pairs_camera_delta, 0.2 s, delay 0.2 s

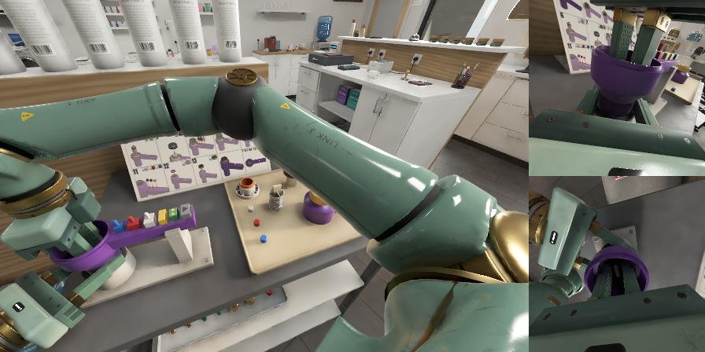R -304 130 337, 1 79 62, -35 -58 74, 20. L -302 151 360, 41 -50 76, 91 26 -32, 53. Base. Head -42 39. Camera 409, 0 -78 -62

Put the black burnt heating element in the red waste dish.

R: position x=+0 y=-5 z=-4 rotation rx=+0.0 ry=+0.3 rz=+0.2 grip=-20 | L: position x=+0 y=+2 z=+1 rotation rx=-0.4 ry=-0.2 rz=+0.4 grip=-9 | base forward=+0 left=+0 turn_left=+0.0 | head pan=+0.1 tilt=+0.0
